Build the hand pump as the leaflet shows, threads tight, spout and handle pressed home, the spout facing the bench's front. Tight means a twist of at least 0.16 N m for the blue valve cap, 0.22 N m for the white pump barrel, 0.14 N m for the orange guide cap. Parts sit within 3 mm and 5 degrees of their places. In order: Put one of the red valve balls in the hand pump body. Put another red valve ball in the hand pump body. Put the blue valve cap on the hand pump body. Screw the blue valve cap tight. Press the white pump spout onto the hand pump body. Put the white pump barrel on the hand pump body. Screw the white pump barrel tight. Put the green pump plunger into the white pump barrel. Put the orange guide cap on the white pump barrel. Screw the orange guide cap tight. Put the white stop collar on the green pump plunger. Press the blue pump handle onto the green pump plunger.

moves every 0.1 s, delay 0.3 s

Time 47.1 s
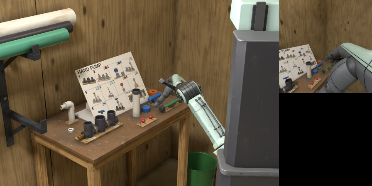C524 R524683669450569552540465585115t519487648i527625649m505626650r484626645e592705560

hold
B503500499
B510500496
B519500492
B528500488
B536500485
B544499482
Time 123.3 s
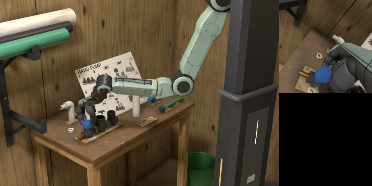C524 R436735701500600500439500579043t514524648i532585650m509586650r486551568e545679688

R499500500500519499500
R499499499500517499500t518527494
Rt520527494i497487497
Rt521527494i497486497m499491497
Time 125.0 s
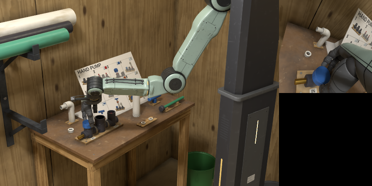C524 R438733702499600500475500597046t511522648i532589650m507585649r486551568e535674685

R500491500t502502500
R500495500r500499504
hold
Rr500500501
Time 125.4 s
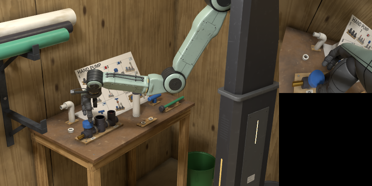C524 R438725702499600500475500597055t518518649i531593650m508592650r486549575e535674685

Rt501500500
Rt501502500i500498500m500498500
R498496502500498500500t501504500
R495492506501496500500t501516498i499492499m500492498r500500498
R489488513502493500500t500502500i500498500m500499500r500500501
R483484520502490500500r500500501
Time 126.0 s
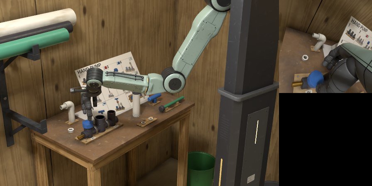C524 R438724702500600500475500597053t519520649i531592650m508592650r486549579e535674685

R476484526502488500500
R471486530502486500500
R469490532502485500500
R468493534501485500500t500499500
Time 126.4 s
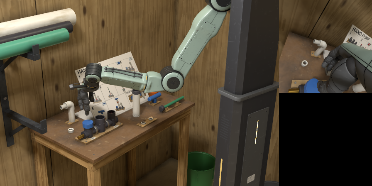C524 R433718708500600502464498593043t520526648i531588650m508589650r486549580e533673687

R470497535499485500500
R472499536498485500500
R477501535498486500500
R482503530498488501500
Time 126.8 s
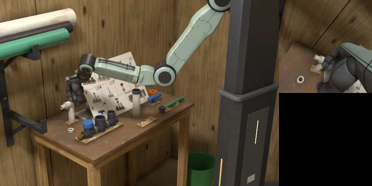C524 R419714722500600505444496583047t519523649i531589650m508590650r486549580e525669693

R489504521498492501500
R494503512498495501500
R498502505
R500501501
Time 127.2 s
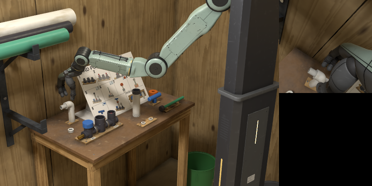C524 R409714737501600502428500570047t519523649i531589650m508590650r486549580e518662703

hold
hold
R500504500
R500509500500499500500
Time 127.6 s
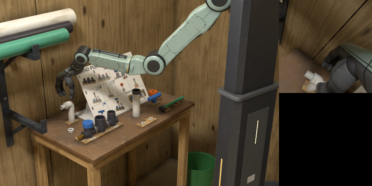C524 R407715740500600500425500566047t519523649i531589650m508590650r486549580e517661705

R500515500
R500520500
R500520500
R500517500
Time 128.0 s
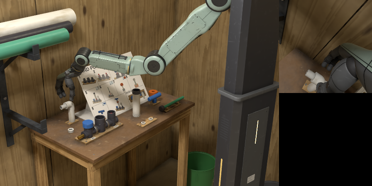C524 R407718740500600500425500566047t519523649i531589650m508590650r486549580e517661705

R501511500
R501505500
hold
R500500500
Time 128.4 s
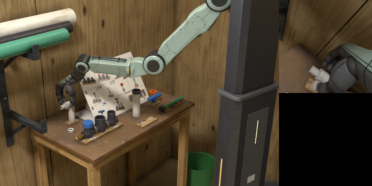C524 R407726740500600500424500566047t519523649i531589650m508590650r486549580e517661706

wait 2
R500500500t500502500i500497500m500498500
Rt500505500i500494500m500495500
R500501500t500508500i500491500m500491500
Rt500510500i500494500m500490500
Rt500509500i500494500m500495500
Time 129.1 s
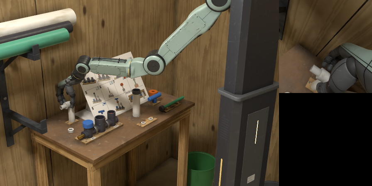C524 R407727740500600500425500566045t519524649i531588650m508589650r486549580e517661706

Rt500499500i500498500m500499500
R501501501t502519495i499488497m500490496r500500498
Rt505540484i497478492m499480491r500500496
Rt507554473i496471489m499473487
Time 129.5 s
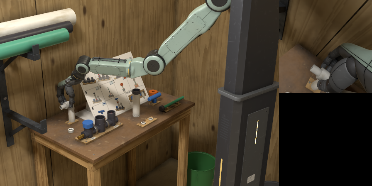C524 R407727740500600500425500566031t519530649i531581651m508581651r486549580e517661706

Rr500500496
Rt507554473i496470488m498472487r500500497
Rt507551475i496471489m496473488r500500497
Rt506547478i496474490m496475489r500501497
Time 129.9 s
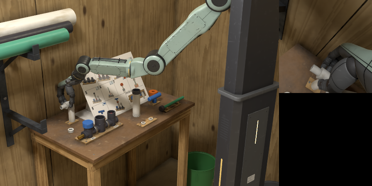C524 R407727741500600500425500566028t520532648i531579650m510579649r486549576e517661706

Rt505541483i496477492m497478491r500501497
Rt504535487i497480494m499482493r500501497
Rt504532489i498482495m499483494r500501497
R500499500t503529490i498483495m500485494r500501497
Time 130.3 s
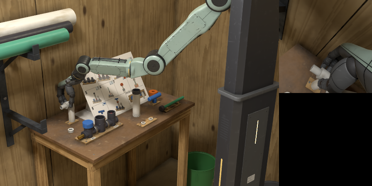C524 R407727741500600500425500566028t519532648i531579650m508579650r486549572e517661706

R500493500t503527491i498484495m500486494r500501498e500492499
R500484500t503526492m500486495r500501499e500483499
R500476500t503529490i498483495m499485494r500501499e500479500
R501473500t504534488i498482494m499484493e500480499
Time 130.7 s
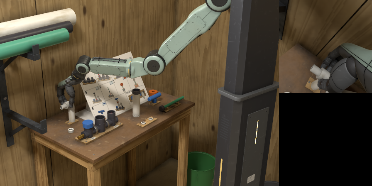C524 R407727741500600500425500566029t520532648i531579650m508580650r486551568e517661706

R500475500t504536487i497481494m499483493e500480500
R499479500t504538485i497480493m499481492e499480500
R500482500t505539485i497479493e500480500
R500482500t505540485e500479500
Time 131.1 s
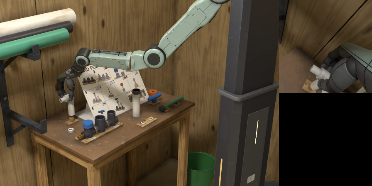C524 R407716741500600500425500566028t519531648i531579650m508579650r486552567e517653706

R500486500e499480500
Rt505538485e499489500
Rt504537486i497480493m499482492
Rt504536487i497481494m499483493
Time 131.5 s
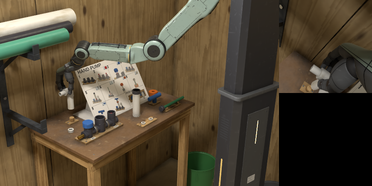C524 R407708741500600500425500566028t519531649i531579650m508579650r486552567e517644706

hold
Rt504535488i497482494
Rt504534488
R503496498500498500500
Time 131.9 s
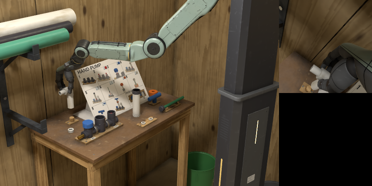C524 R407707741500600500425500566028t519531648i531579650m508579650r486552567e517641706

R507492496500495500500
R513487494500491501500t504535487i498481494
R520483491500488501500
R526481489500485501500
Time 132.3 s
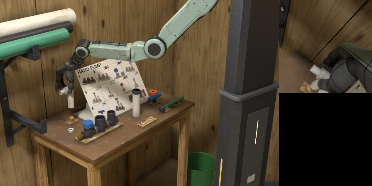C524 R408706740500600500423500564028t519531648i530579650m508579650r486552567e517642705

R528482488500482500500
R528485488500481499500
R528487490500481499500
R528490492500482499500
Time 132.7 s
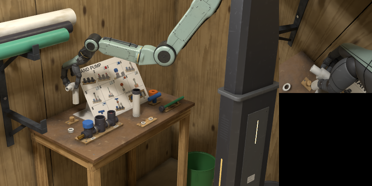C524 R417699736498600500412498547028t519531648i531579650m508579650r486552567e528650704

R528492493501482499500
R527493494501481498500
R527495495500481498500
R527498496500481498500
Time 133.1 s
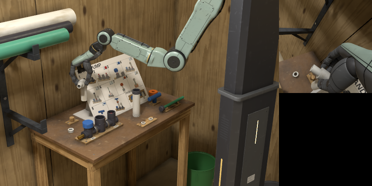C524 R430694732498600501402498520028t519531648i531579650m508579650r486552567e540656704

R526500497501482498500
R525502498501482498500
R525503499500481498500
R525505499500481499500
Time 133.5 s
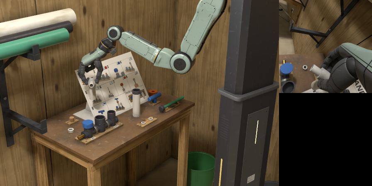C524 R442692729500600503400500491028t519531648i531579650m508579650r486552567e547659705

R523508500500482499500
R522510501500482498500
R521511501499481498500
R520513500499481499500
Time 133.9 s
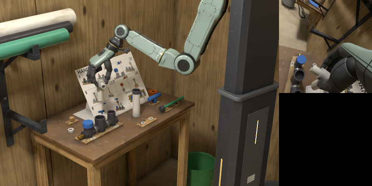C524 R453694729500600505407501464028t519531648i531579650m508579650r486552567e553661705

R518514499499482499500
R515514498498484499500
R511512498498487499500
R507509498499491499500
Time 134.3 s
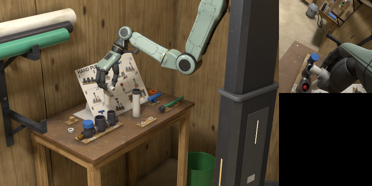C524 R462699729500600504421502438028t519531648i531579650m508579650r486552567e555661707

R503506499499494499500
R501503500
hold
hold
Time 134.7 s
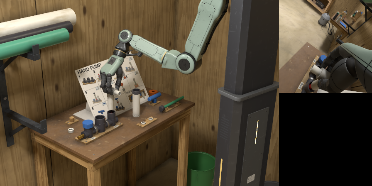C524 R467704728500600502434501425028t519531648i531579650m508579650r486552567e555661708

R501501500
R501504500500501500500
R500507501
R500508501
R500508500
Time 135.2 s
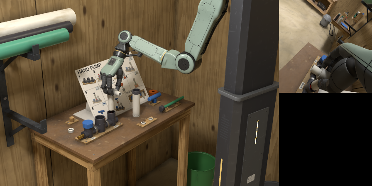C524 R467705728500600501435501424028t519531648i531579650m508579650r486552567e554661708

R501508500500501501500
R501506500
R500504500500500500500
hold
